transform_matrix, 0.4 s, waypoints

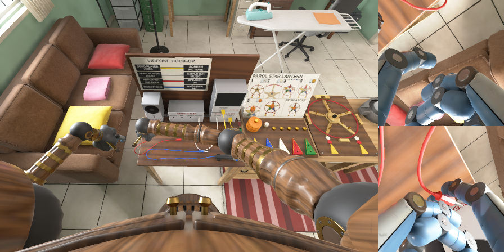R 594 262 66, 37 15 -92, 91 16 39, 0, tips 0 22 147, 14 0 181, 0 -24 103, -15 0 182. L 495 415 139, 27 -12 -95, -96 -14 -26, 0, tips 0 -22 147, 22 0 179, 0 24 103, -23 0 179. Base. Head 0 60. Camera 102 5 1008, 49 0 -87, 0 -100 0
right matrix: -0.202 0.909 0.365 0.594 0.976 0.155 0.152 0.262 0.082 0.387 -0.918 0.066; gripper: 0.000; thumb: 0.000 0.022 0.147; index: 0.014 0.000 0.181; middle: 0.000 -0.024 0.103; ring: -0.015 0.000 0.182
left matrix: 0.102 -0.956 0.275 0.495 -0.983 -0.139 -0.118 0.415 0.151 -0.258 -0.954 0.139; gripper: 0.000; thumb: 0.000 -0.022 0.147; index: 0.022 0.000 0.179; middle: 0.000 0.024 0.103; ring: -0.023 0.000 0.179
base: 0.000 0.000 0.000
head: 0.000 1.050

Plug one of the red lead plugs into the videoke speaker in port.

right matrix: 0.011 0.924 0.383 0.629 1.000 -0.008 -0.009 0.255 -0.005 0.383 -0.924 0.065; thumb: 0.000 0.028 0.139; index: 0.002 -0.001 0.174; middle: 0.000 -0.025 0.110; ring: -0.002 0.001 0.175
left matrix: -0.007 -0.941 0.339 0.488 -0.983 -0.056 -0.176 0.428 0.184 -0.334 -0.924 0.143; thumb: 0.000 -0.028 0.138; index: 0.022 0.000 0.178; middle: 0.000 0.026 0.111
head: 0.003 1.050
